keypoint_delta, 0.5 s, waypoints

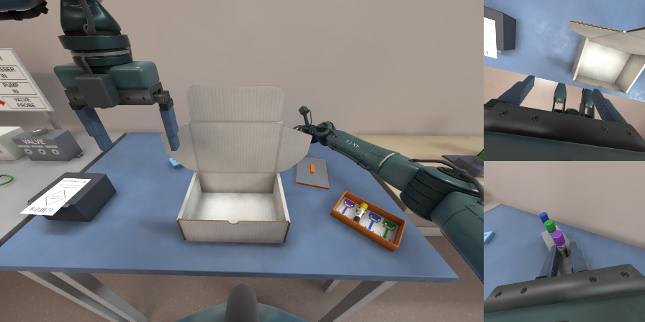R 141 354 638, -62 41 67, 74 1 68, 23. L -178 157 261, 0 100 0, 100 0 0, 110. Base. Head 0 37. Camera 1251, 0 60 80, 100 0 0

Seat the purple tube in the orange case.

R499485499510499509492499493 L500500500 B500500500
